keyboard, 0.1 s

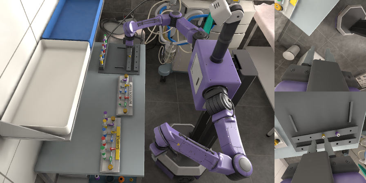R -15 1079 1251, 0 100 -1, 3 1 100, 28. L 140 997 424, 0 100 0, 86 0 51, 38. Camera 1159, 3 78 63, 100 -4 0

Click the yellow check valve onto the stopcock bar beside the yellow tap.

R> a1 f2 w1
